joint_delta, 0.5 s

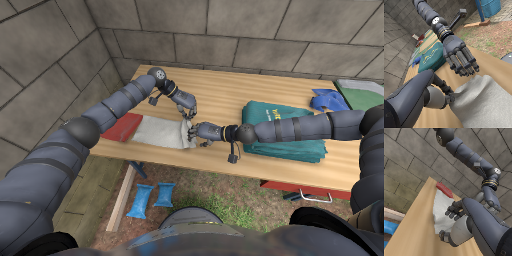R joints 74 51 -115 114 -27 -6 93, 437 -53 859, 17 38 -91, 38 83 42, 40, tips 15 19 124, 21 75 125, 4 74 125, -13 74 122, -27 77 110. L joints 63 13 -66 61 99 -75 -72, 551 -28 891, -3 -10 -99, 33 94 -10, 0, tips 17 -38 125, 20 -53 126, 9 -50 127, -12 -47 122, -27 -49 109. Torso joints 718. Base. Head -5 55. Camera 122 -6 1418, 57 -5 -82, -9 -100 0

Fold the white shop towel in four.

R140578874476404618444500t500500500i500500500m500501500r500500499l500500500 L495503514490515494482500t503464482i499522490m496513493r500500500l500500500 B500500500 E501500
